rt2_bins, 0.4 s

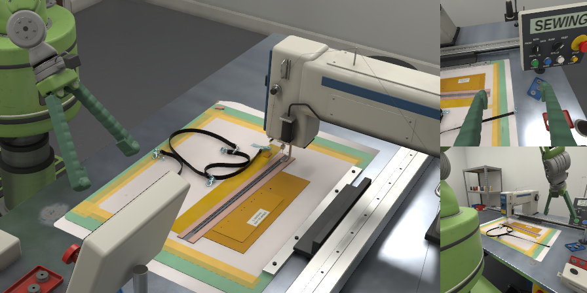R 618 -310 1050, 60 0 -80, 0 -100 0, 140. Camera 1454 -1282 1898, -43 73 -53, 85 52 4

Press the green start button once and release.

1 128 128 128 128 128 128 0
